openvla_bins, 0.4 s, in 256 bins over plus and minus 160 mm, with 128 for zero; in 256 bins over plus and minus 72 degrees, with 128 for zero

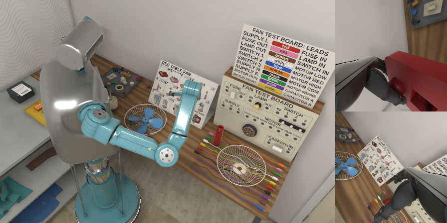R 108 -17 1303, -6 73 68, 33 -63 70, 96, tips 15 -12 123, 21 106 124, 4 106 125. L -562 -541 1913, -72 6 69, -68 15 -72, 74, tips 17 0 125, 22 -91 125, 6 -86 126. Base. Camera 1281, 2 -70 -71

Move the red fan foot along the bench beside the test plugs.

128 128 128 128 128 128 255 128 128 128 128 128 128 128 128 128 128 128 128 128 128 128 155 128 128 128 128 128 128 128 128 128 130 109 127
